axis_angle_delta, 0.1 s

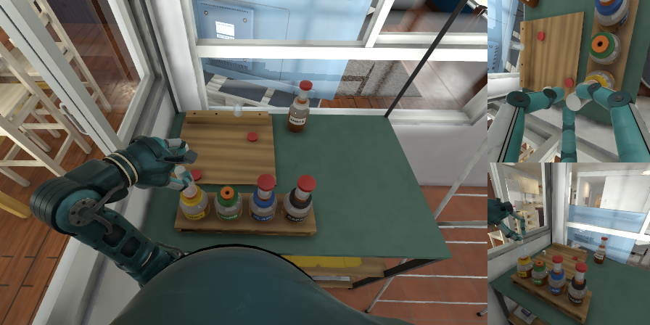R 417 91 286, 44 -34 -83, -66 50 -56, 22, tips 0 -16 151, 18 10 152, -19 11 152. Base. Head -8 55. Camera 102 -10 729, 57 -8 -82, -14 -99 0

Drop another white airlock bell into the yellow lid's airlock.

position: 0.3 -0.4 -0.8; rotation: 0.99 -0.14 0.00 0.5; gripper: 0.8; thumb: 0.0 0.0 0.0; index: -0.7 -0.4 -0.3; middle: 0.6 -0.3 -0.2
base: 0.0 0.0 0.0
head: 0.2 0.0
